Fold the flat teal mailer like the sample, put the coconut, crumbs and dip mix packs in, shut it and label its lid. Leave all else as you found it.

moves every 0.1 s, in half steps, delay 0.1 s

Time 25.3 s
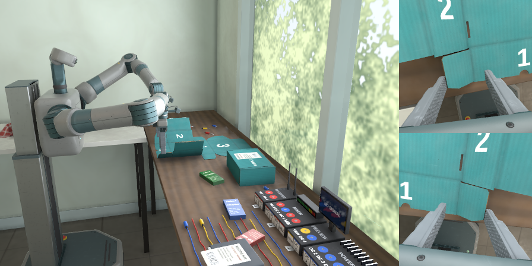C517 R450648662499600504519504402070e443577575 L438648727501600496519496402070e389551793

R504572461514500502500 L490572538485500496500
R497574494514500502500e494554464 L496574503488500498500
R495550523510500502500 L504550475490500498500
R494518527 L506518471
R493504517
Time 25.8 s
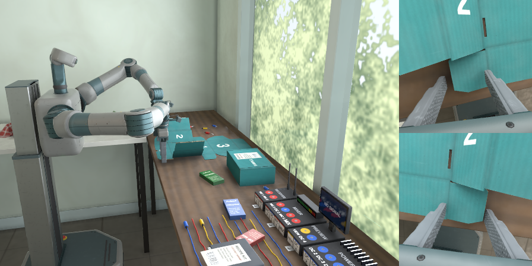C517 R452658657498599512519512403070e441585566 L437658732502599488519487403070e385559802

R495498509502500500500
R495498507
hold
hold
R494480515512500502500
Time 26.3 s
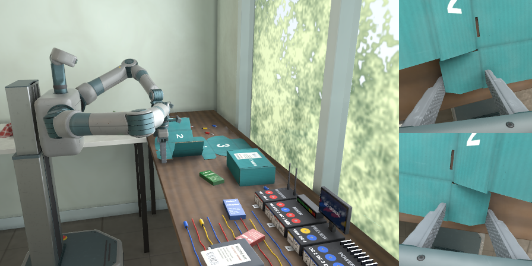C517 R451659659498599512519512403071e441585567 L437659731503599487519487403071e386560801

R494462525523500505500
R491446534531500505500
R488444542533498507500
R486450553525498504500 L499500492
R487456559514500502496
